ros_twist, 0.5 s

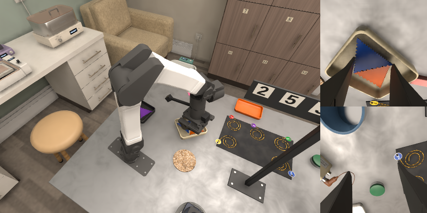R 307 -299 127, -1 1 -100, -4 100 1, 75. L 310 185 24, -1 -14 -99, 99 -17 1, 59. Camera -98 44 640, 52 37 -77, 58 -82 0

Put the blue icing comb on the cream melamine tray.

right_twist: {linear: {x: 0.000, y: 0.000, z: 0.000}, angular: {x: 0.00, y: 0.00, z: 0.00}}
right_gripper: {position: 0.075}
left_twist: {linear: {x: 0.001, y: 0.004, z: -0.014}, angular: {x: 0.00, y: 0.00, z: 0.00}}
left_gripper: {position: 0.058}
